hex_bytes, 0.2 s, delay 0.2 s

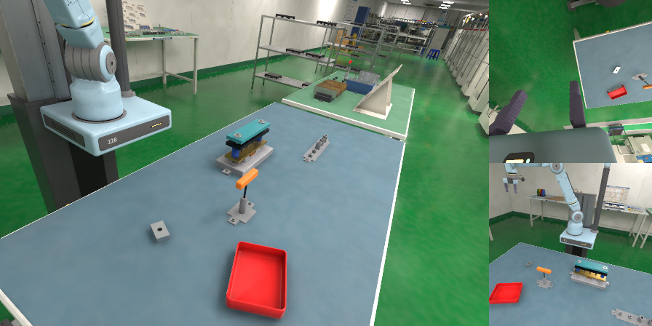R -524 49 365, 0 100 0, 53 0 85, 72. Base. Camera 486, 7 52 85, 99 -13 0

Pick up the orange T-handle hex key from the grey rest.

6E394989D8007FF92F653800800800
